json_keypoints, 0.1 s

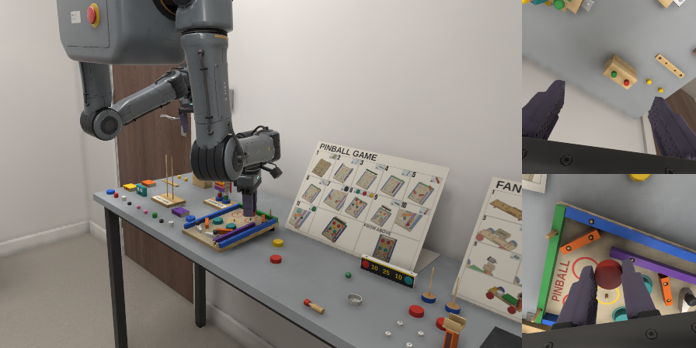R 330 -95 75, 6 -1 -100, -86 -50 -5, 30. L 434 302 252, 22 7 -97, -43 90 -3, 94. Base. Camera -486 -938 536, 68 67 -28, 71 -71 3
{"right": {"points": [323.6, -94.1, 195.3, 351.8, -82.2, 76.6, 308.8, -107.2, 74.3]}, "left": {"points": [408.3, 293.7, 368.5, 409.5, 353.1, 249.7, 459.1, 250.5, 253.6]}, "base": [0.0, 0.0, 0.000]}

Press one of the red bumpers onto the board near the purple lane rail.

{"right": {"points": [343.1, -73.6, 185.0, 359.9, -68.3, 65.8, 342.6, -78.4, 64.6]}, "left": {"points": [407.9, 294.1, 368.3, 409.0, 353.3, 249.4, 458.6, 250.8, 253.4]}, "base": [0.0, 0.1, 0.000]}
